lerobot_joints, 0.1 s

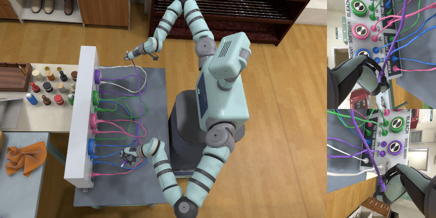R joints 68 94 -85 136 41 -67 61, 431 -348 238, 33 -53 -78, 84 54 -1, 5, tips 15 26 90, 15 50 91, 6 38 53. L joints 56 74 -72 134 45 -88 66, 440 261 206, 35 52 -78, -82 57 1, 4, tips 15 -27 90, 16 -50 91, 6 -38 52. Torso joints 328. Base. Camera 412 526 1382, -13 -42 -90, -99 4 12
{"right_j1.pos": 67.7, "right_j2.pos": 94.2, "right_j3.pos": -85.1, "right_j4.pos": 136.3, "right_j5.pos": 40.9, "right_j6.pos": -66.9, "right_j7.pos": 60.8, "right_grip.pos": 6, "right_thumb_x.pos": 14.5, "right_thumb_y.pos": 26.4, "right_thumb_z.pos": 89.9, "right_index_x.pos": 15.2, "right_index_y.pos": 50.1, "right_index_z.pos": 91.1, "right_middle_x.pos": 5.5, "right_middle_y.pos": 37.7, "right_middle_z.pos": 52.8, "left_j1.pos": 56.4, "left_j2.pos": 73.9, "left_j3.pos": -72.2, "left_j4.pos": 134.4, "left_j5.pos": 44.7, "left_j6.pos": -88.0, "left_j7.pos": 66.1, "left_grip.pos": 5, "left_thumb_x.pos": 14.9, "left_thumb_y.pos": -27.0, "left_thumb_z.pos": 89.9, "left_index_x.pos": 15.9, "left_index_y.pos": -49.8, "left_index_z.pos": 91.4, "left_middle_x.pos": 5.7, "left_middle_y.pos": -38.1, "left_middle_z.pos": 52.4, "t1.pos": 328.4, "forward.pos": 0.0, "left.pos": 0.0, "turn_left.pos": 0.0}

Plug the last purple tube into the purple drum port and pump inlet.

{"right_j1.pos": 70.8, "right_j2.pos": 92.5, "right_j3.pos": -87.2, "right_j4.pos": 135.1, "right_j5.pos": 39.5, "right_j6.pos": -58.7, "right_j7.pos": 53.0, "right_grip.pos": 0, "right_thumb_x.pos": 15.0, "right_thumb_y.pos": 31.1, "right_thumb_z.pos": 88.3, "right_index_x.pos": 16.2, "right_index_y.pos": 45.4, "right_index_z.pos": 88.6, "right_middle_x.pos": 5.6, "right_middle_y.pos": 37.3, "right_middle_z.pos": 53.0, "left_j1.pos": 55.3, "left_j2.pos": 77.4, "left_j3.pos": -73.7, "left_j4.pos": 130.7, "left_j5.pos": 37.5, "left_j6.pos": -69.2, "left_j7.pos": 53.6, "left_grip.pos": 0, "left_thumb_x.pos": 15.8, "left_thumb_y.pos": -37.4, "left_thumb_z.pos": 85.5, "left_index_x.pos": 17.6, "left_index_y.pos": -39.3, "left_index_z.pos": 85.9, "left_middle_x.pos": 5.7, "left_middle_y.pos": -38.2, "left_middle_z.pos": 52.3, "t1.pos": 327.7, "forward.pos": 0.0, "left.pos": -0.1, "turn_left.pos": 0.0}
